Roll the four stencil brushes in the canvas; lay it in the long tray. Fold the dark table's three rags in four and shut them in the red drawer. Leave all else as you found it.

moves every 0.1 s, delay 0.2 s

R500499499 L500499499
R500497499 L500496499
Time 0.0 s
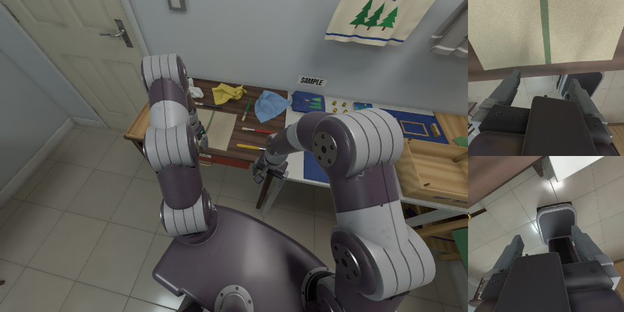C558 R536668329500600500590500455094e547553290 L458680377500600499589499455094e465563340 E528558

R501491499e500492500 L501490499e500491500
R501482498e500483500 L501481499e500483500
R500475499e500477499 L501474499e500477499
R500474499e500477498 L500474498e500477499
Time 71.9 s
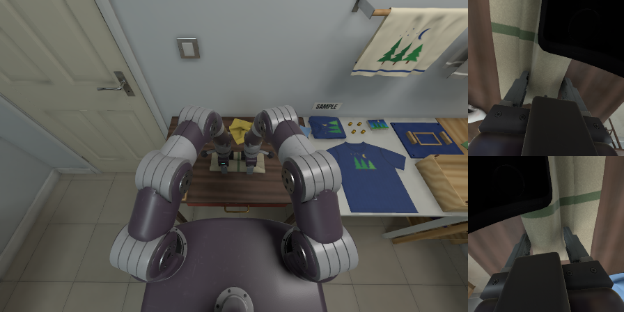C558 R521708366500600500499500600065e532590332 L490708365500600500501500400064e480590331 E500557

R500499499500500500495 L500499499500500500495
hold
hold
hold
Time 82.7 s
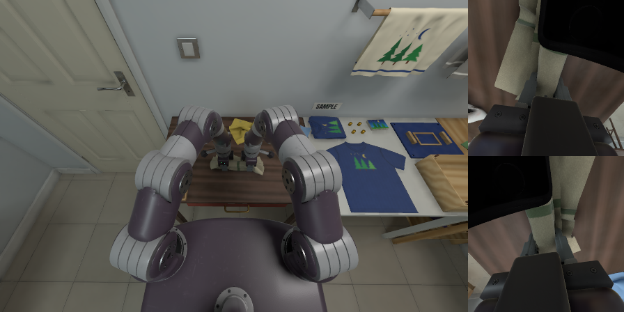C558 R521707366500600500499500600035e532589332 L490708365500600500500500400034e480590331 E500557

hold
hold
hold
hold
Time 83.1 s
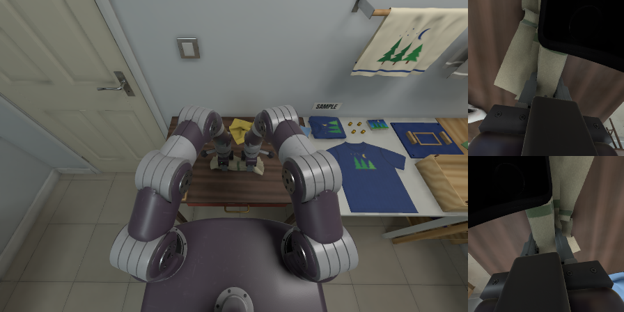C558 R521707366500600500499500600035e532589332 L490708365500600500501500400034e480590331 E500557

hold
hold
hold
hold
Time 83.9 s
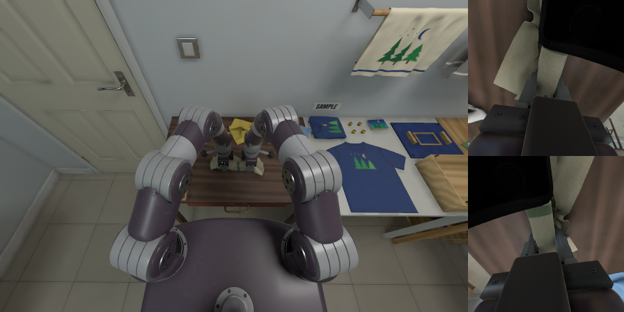C558 R521707366500600500499500600035e532589332 L490708365500600500501500400034e480590331 E500557

hold
hold
hold
hold
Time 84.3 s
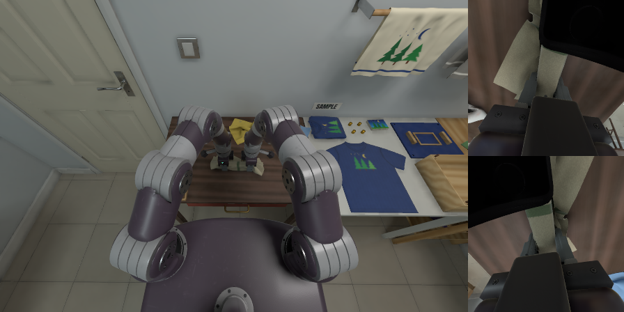C558 R521707366500600500499500600035e532589332 L490708365500600500501500400034e480590331 E500557

hold
hold
hold
hold
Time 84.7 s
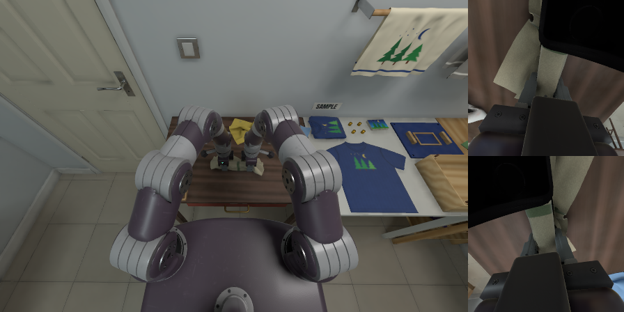C558 R521707366500600500499500600035e532589332 L490708365500600500501500400034e480590331 E500557

hold
R500498496498499500500 L499497497498499500500
R500495493496499500500 L499494494496499500500
R500493488492500500500 L500492490493500501500
R500493483489500500500 L500492485490500501500
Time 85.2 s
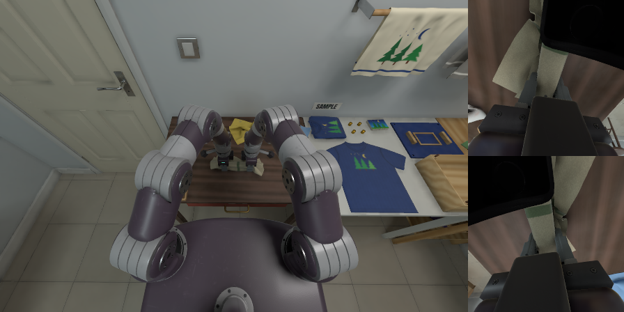C558 R521707365500600499499501600034e532589331 L490707364501600498501498400034e479590331 E500557

R500494479486499500497 L500494481487499501500
R499496477485499500500 L499495479485499500500
R499497477484500500497 L499497477484500500497
R499497478483500500500 L499499477483500500500
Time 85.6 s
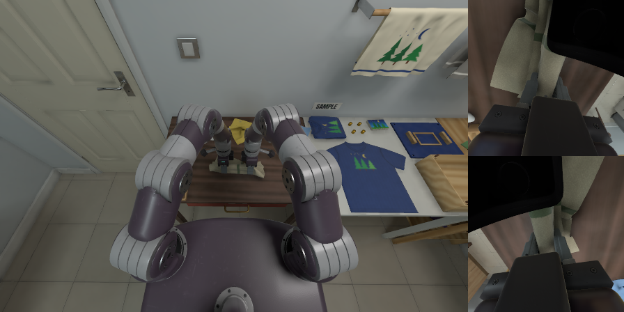C558 R522704358500598482499518598031e532588332 L490704358500599483501483401032e479589331 E500557

R500498478484500500497 L500499478484500500500
R500498480485500501500 L500499479485500500497
R500498484488500501497 L500499483488500501500
R500499489492500500500 L499499487492500501497
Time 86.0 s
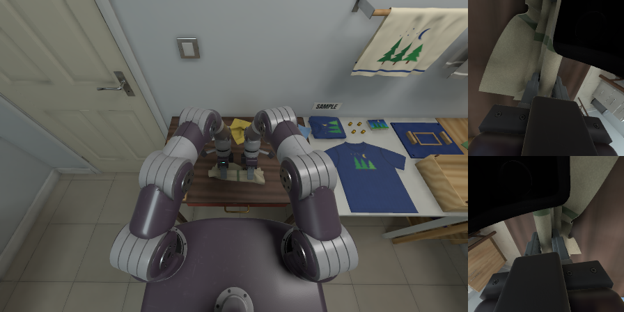C558 R522704349501592461499539592025e532592334 L490704349501592461501461408026e479593333 E500557

R500499493496500500500 L499499491495500500500
L499500495
Le500498504
R500500499 Le500498503
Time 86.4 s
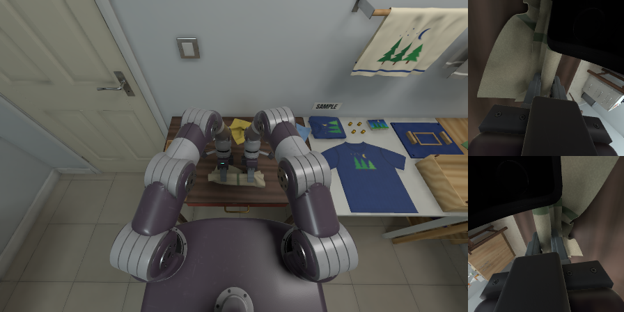C558 R522703345501587451499549587022e532595336 L490703345500588452501452412023e479595335 E500557

R500499499 L500499499
hold
hold
hold
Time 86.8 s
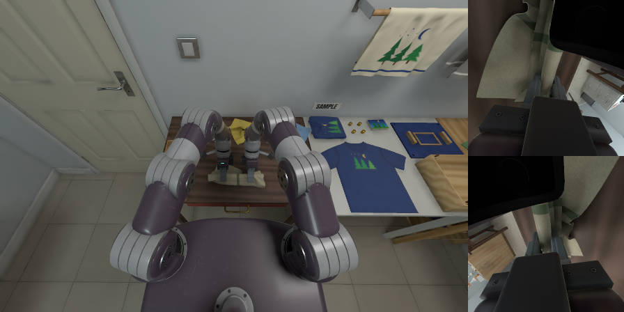C558 R522703345501587451499549587022e532595336 L490703345500587451501451413023e479595335 E500557

hold
hold
hold
hold
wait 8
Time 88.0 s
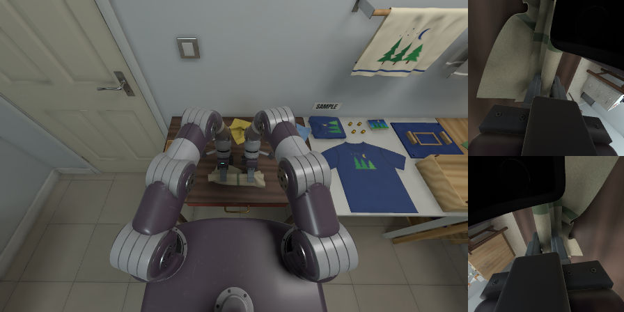C558 R522703345501587451499549587022e532595336 L490703345500587451501451413023e479595335 E500557

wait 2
R500499498502500500503 L500499498502500500503
R500499497505500500507 L500499497505500500507
R500499495508500500500 L500499496509500500500
R499499495511500500505 L500498495511500500505
R499499494513500500500 L500498494512500500500
R499498494514500499505 L500498494513500500504
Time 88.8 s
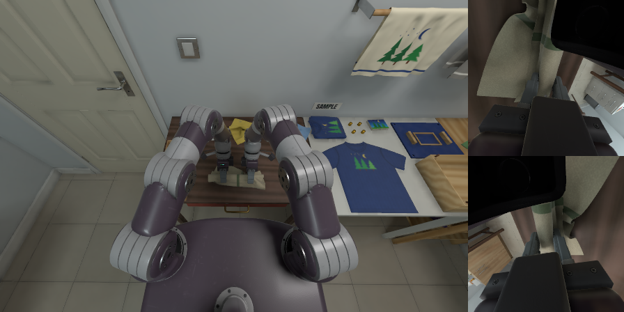C558 R522703344500589455499545589029e532591335 L490704344500590456501456410030e480592334 E500557

R500498494514500499500 L500498494514500499500
R500498494513500500514 L500497494514500499515
R500497493513500500500 L500497493514500500500
R500496492513500500512 L500496492513500500511
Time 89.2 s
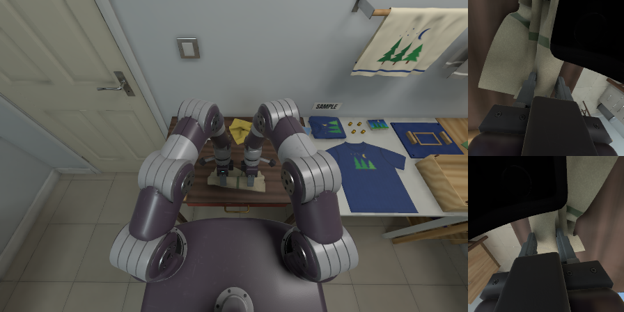C558 R522703342501597475499525597039e530583330 L490703342500597475501475403039e481583330 E500557

R500494493512500499500 L499493493511500500500
R501491494510500499497 L498490494509500500497
R502486496506500500500 L498486496507500500500
R503481499503500500500 L497482498504500500497
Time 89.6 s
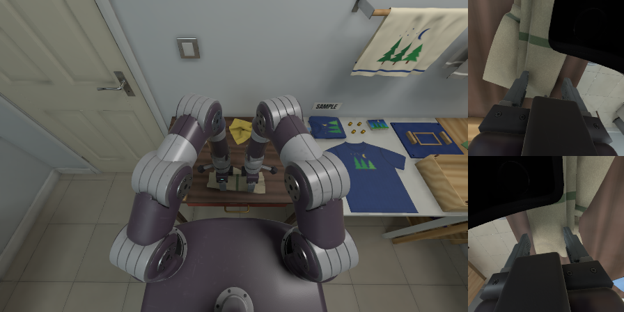C558 R522702340500600494499506600065e529577326 L490702340500600494501494400065e483577326 E500557

R505479501501500500497 L496479501
R506479503 L495479504500500500497
R507483506500500500497 L494483508
R509488509 L494488512500500501497
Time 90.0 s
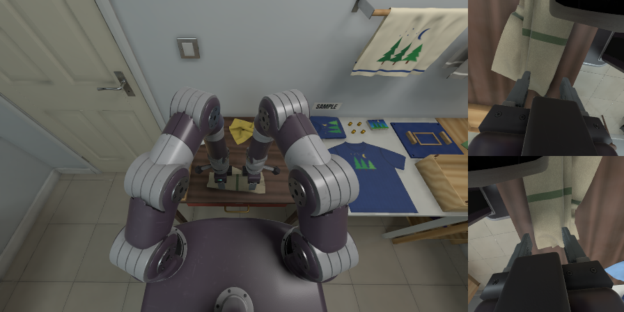C558 R523695340500600500499500600059e530570322 L489695339500600501501501400059e482569322 E500557

R510493511500500500497 L493492517
R512496514 L493495520500500500497
R512497515500500499497 L493497521
R512497516 L493498522500500500497
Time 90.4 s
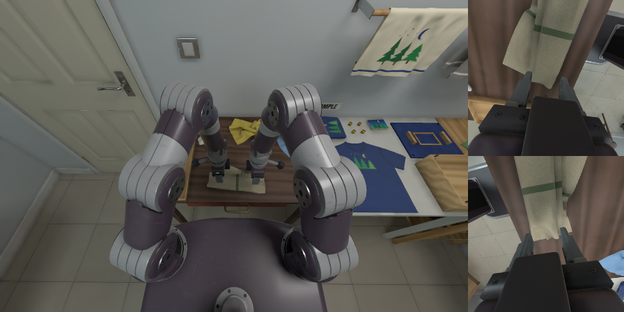C558 R527689343500600500499500600053e534566321 L486689344500600500501500400053e479566322 E500557

R512497514500500500497 L493498521
R511498513 L494498519500500500497
R508499510500500500497 L495498514
R506499507 L496498509500500501497
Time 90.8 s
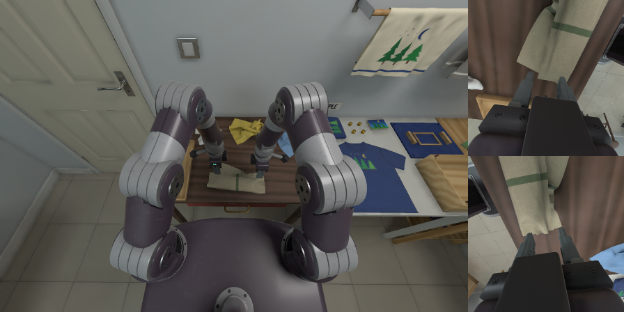C558 R532689350500600500499500600047e538566323 L483689353500600500501500400047e475568324 E500557

R503498503501500499497 L498498505
L500499501501500500497
R500499499500500500497
L500499499500500500497
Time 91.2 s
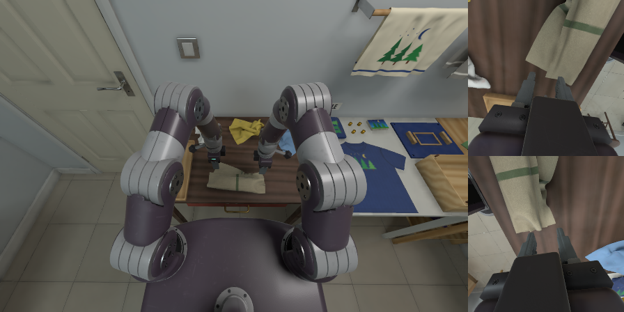C558 R534688354500600500499500600041e540567324 L481688358499600499501499400041e474569326 E500557

R500500500500500500497
L500499499500500500497
R500499499500500500497
hold
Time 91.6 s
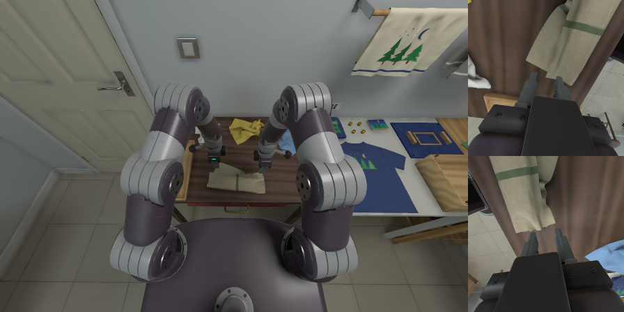C558 R534688354500600500499500600035e540567325 L482688358500600500501500400035e474569326 E500557

hold
R499500499501503500500 L500500500500498500500
R499501500501506500500 L500501501500495500500
R499502500500510500500 L501502502501492500500
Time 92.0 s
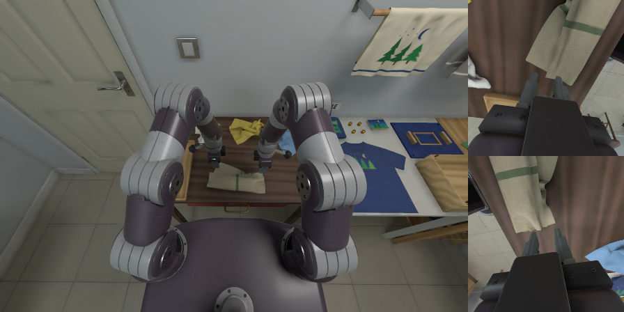C558 R534688354500600500499500600032e540567325 L482688358500600500501500400032e474569326 E500557

R499502500500513500500 L501502502501490500500
R499503500500516500500 L502503502500487500500
R499503501500517500500 L502503502500486500500
R499503501500517500500 L502504502500486500500
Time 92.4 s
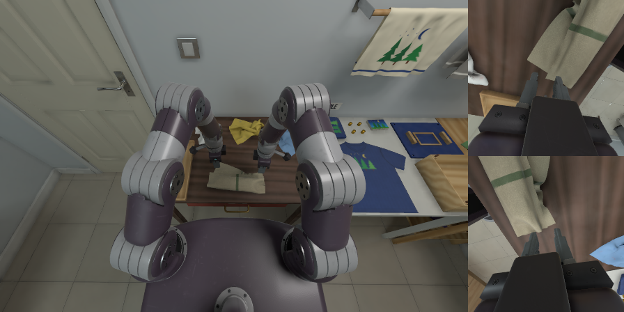C558 R534689354500600500512500599032e540568325 L482689359500600500512500401032e474570326 E500557

R499503501500517500500 L502503503500486499500
R499503501500517500500 L502503503500486499500
R499503501500517500500 L501503503500486500500
R499503501500517500500 L502504503500486500500
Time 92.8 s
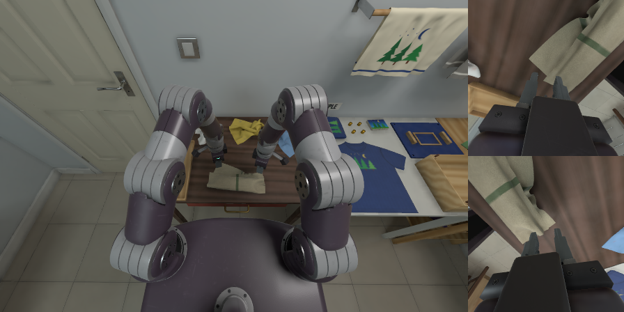C558 R533691355500600500536500593032e539570326 L483691360500600500532500405032e475572327 E500557

R499503501501517500500 L502503503501486500500
R499503501501517500500 L502503502501486500500
R499504500500517500500 L502503502500486500500
R500504500500517500500 L502504503500486500500
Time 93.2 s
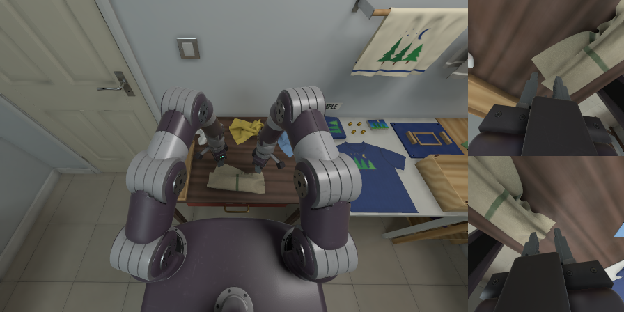C558 R533693356500600500558500581032e539571327 L483693362500600500551500414032e475574328 E500557

R500503501500517500500 L502503503500487499500
R499503501500517500500 L502503502500487499500
R499503501500517500500 L501503502500486500500
R499503500500517500500 L501504503500486500500
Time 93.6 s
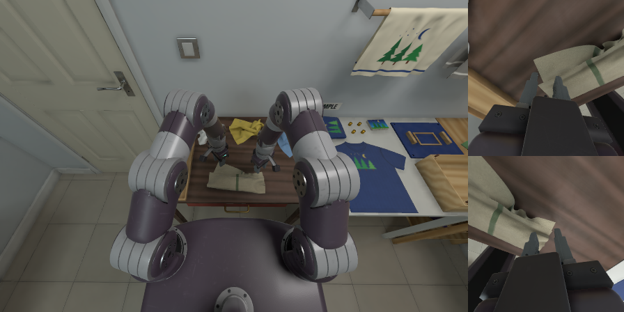C558 R533694356500600500575500566032e539573328 L484694363499600500565500424032e476577329 E500557

R499503500500517500500 L502503503501486500500
R499504501500517500500 L502503503501486500500
R499504501501517500500 L502504503500486500500
R499504501501516500500 L501505503500487500500
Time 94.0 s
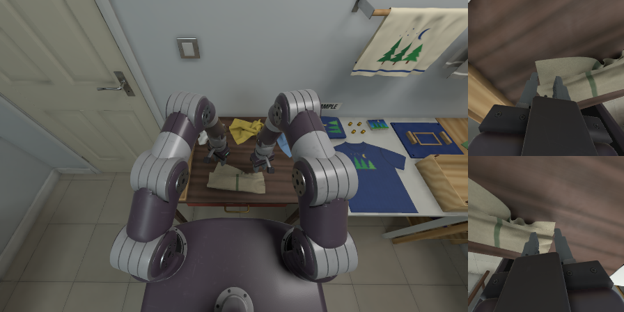C558 R532696357500600500590500543032e539575328 L485696365500600500581500441032e476579330 E500557

R499506500500514500500 L501506503500489500500
R499510500500510500500 L501509502500492499500
R499512499500506500500 L501511502501495499500
R500511499 L500511501501497500500
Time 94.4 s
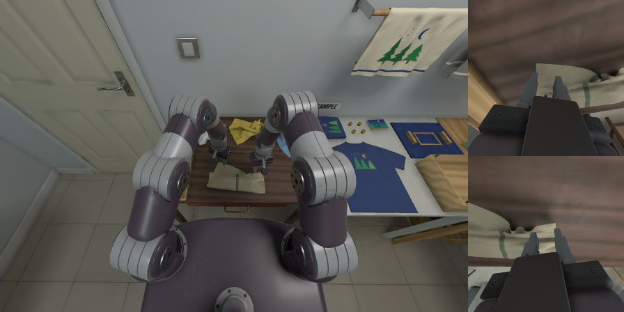C558 R532698357500600500597500523032e538577329 L486698366499600500590501456032e477582331 E500557

R500508499501501500500 L500509501
R500504499 L500505500500500500500
R500501499500500500500
hold
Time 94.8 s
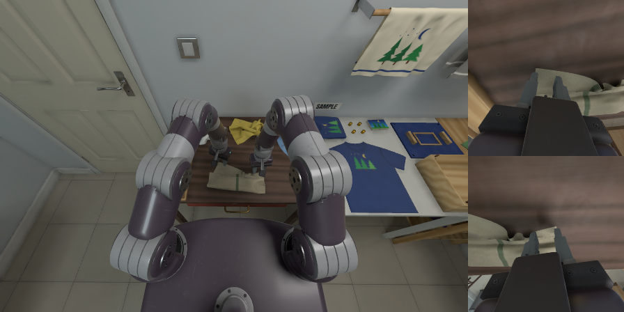C558 R532703357500600500599500515032e538581331 L486703368500600500593500462032e477586333 E500557

hold
R499503500 L502503499
R499507500 L503507499
R499509501 L503509500
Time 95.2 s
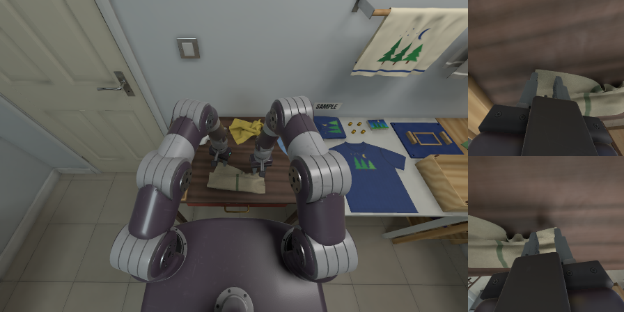C558 R532704357500600500599500515032e538581331 L486704368500600500592500462032e477586333 E500557

R499509501 L503509500
R499505500
R499501499 L501501499
L500499499
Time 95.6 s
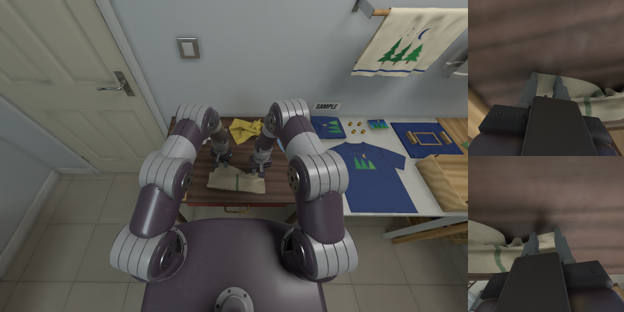C558 R532708358500600500599500515032e537585332 L487708368500600500592500462032e478590333 E500557

hold
hold
hold
hold
hold
